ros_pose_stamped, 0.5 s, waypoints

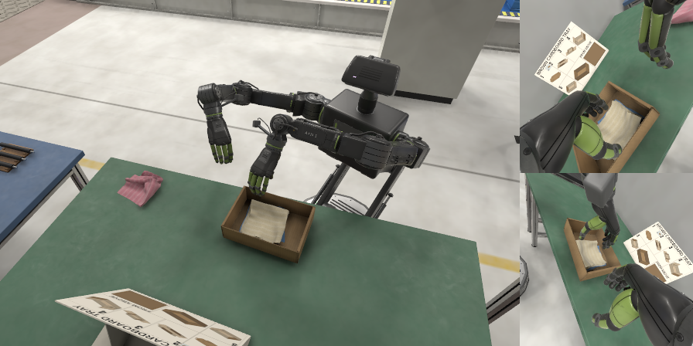R 490 -297 179, 0 0 -100, 49 87 0, 59, tips 15 10 125, 21 84 125, 4 84 126, -12 85 121, -27 87 109. L 494 -113 151, -1 10 -100, -100 0 1, 70, tips 15 -4 124, 21 -89 125, 4 -89 125, -12 -89 122, -27 -90 109. Base. Camera 1052 395 1014, -50 -46 -73, -67 74 -2
right_pose: {position: {x: 0.4905, y: -0.2967, z: 0.1793}, orientation: {x: 0.256, y: 0.967, z: 0.001, w: 0.001}}
right_gripper: {position: 0.0592}
right_thumb: {thumb_x: 0.0154, thumb_y: 0.0097, thumb_z: 0.1247}
right_index: {index_x: 0.0208, index_y: 0.0839, index_z: 0.1255}
right_middle: {middle_x: 0.0044, middle_y: 0.0840, middle_z: 0.1257}
right_ring: {ring_x: -0.0121, ring_y: 0.0850, ring_z: 0.1214}
right_little: {little_x: -0.0273, little_y: 0.0869, little_z: 0.1094}
left_pose: {position: {x: 0.4936, y: -0.1132, z: 0.1509}, orientation: {x: -0.705, y: 0.707, z: 0.037, w: 0.033}}
left_gripper: {position: 0.0701}
left_thumb: {thumb_x: 0.0149, thumb_y: -0.0040, thumb_z: 0.1243}
left_index: {index_x: 0.0213, index_y: -0.0890, index_z: 0.1254}
left_middle: {middle_x: 0.0040, middle_y: -0.0893, middle_z: 0.1252}
left_ring: {ring_x: -0.0124, ring_y: -0.0894, ring_z: 0.1218}
left_little: {little_x: -0.0271, little_y: -0.0897, little_z: 0.1090}
base: {forward: 0.0000, left: 0.0000, turn_left: 0.000}

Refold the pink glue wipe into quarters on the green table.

right_pose: {position: {x: 0.4901, y: -0.2959, z: 0.1798}, orientation: {x: 0.256, y: 0.967, z: 0.001, w: 0.002}}
right_gripper: {position: 0.0596}
right_thumb: {thumb_x: 0.0155, thumb_y: 0.0095, thumb_z: 0.1247}
right_index: {index_x: 0.0208, index_y: 0.0841, index_z: 0.1255}
right_middle: {middle_x: 0.0045, middle_y: 0.0842, middle_z: 0.1257}
right_ring: {ring_x: -0.0121, ring_y: 0.0852, ring_z: 0.1214}
right_little: {little_x: -0.0273, little_y: 0.0868, little_z: 0.1094}
left_pose: {position: {x: 0.4933, y: -0.1125, z: 0.1512}, orientation: {x: -0.705, y: 0.707, z: 0.036, w: 0.033}}
left_thumb: {thumb_x: 0.0150, thumb_y: -0.0041, thumb_z: 0.1243}
left_index: {index_x: 0.0213, index_y: -0.0892, index_z: 0.1253}
left_middle: {middle_x: 0.0041, middle_y: -0.0897, middle_z: 0.1250}
left_ring: {ring_x: -0.0124, ring_y: -0.0892, ring_z: 0.1217}
left_little: {little_x: -0.0275, little_y: -0.0915, little_z: 0.1084}
base: {forward: 0.0103, left: -0.0711, turn_left: 0.041}
